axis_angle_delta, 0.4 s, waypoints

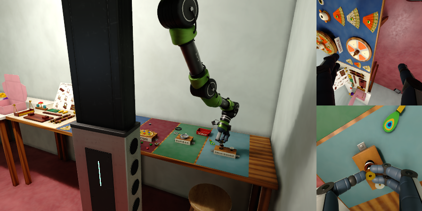R 471 -416 871, 1 0 -100, 91 -42 1, 7, tips 0 -13 128, 12 10 130, -12 11 129. L 282 427 1048, 33 34 -88, -94 6 -33, 126, tips 0 75 145, 12 -74 147, -12 -74 147. Base. Camera -689 -454 1441, 89 36 -29, 38 -93 0

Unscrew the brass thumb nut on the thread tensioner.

right position: 0.0 -0.1 0.1; rotation: -0.01 0.01 1.00 57.2; gripper: 0.0; thumb: 0.0 1.0 -0.6; index: 0.0 -0.6 -0.3; middle: 0.0 -0.7 -0.4
left position: 0.0 -0.1 0.0
base: 0.0 0.0 0.0
